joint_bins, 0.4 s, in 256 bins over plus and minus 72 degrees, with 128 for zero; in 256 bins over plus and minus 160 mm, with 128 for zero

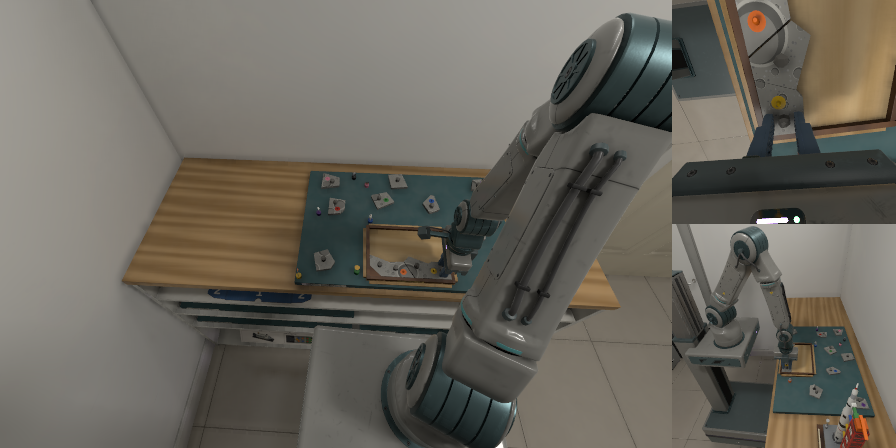R joints 21 32 6 138 -15 11 -91, 378 -90 48, -1 1 -100, 100 -1 -1, 24. Torso joints 535. Base. Camera -4 157 756, 57 6 -82, 10 -99 0

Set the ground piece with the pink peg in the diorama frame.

124 120 131 125 136 140 126 55 128 128 128 128
